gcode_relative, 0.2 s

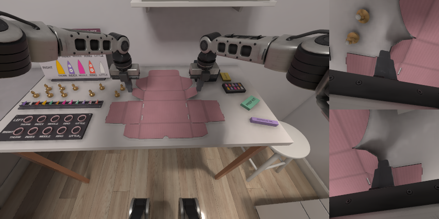R 586 -165 49, 1 -1 -100, 2 -100 1, 0. L 577 163 50, 0 1 -100, 3 -100 -1, 0. Base. Head 0 50. Camera 116 0 450, 64 0 -77, 0 -100 0

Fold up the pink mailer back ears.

T1 G91 G1 X0.2 Y-15.7 Z-12.9 A0.0 B0.0 C0.0 S0.4
T2 G91 G1 X-0.7 Y15.8 Z-12.9 A0.0 B0.0 C0.0 S0.5
